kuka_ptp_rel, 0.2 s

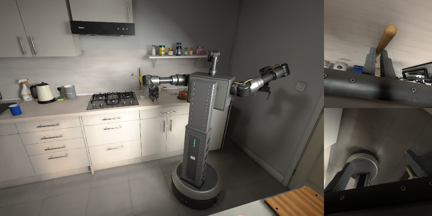R joints 120 40 -126 88 -75 23 134, 564 -387 1078, 0 0 -100, 0 -100 0, 110. L joints 86 144 -117 125 -23 -29 105, 101 708 945, 39 52 -76, -80 60 0, 11. Torso joints 777. Base. Camera -1308 -430 1618, 75 53 -40, 58 -81 1

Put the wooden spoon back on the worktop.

R: PTP_REL {A1 0.01, A2 -0.09, A3 0.00, A4 -0.10, A5 -0.05, A6 0.07, A7 -0.03}
L: PTP_REL {A1 -0.31, A2 -1.03, A3 -2.61, A4 -0.76, A5 3.21, A6 -0.36, A7 -1.03}
L: GRIP(0.0)
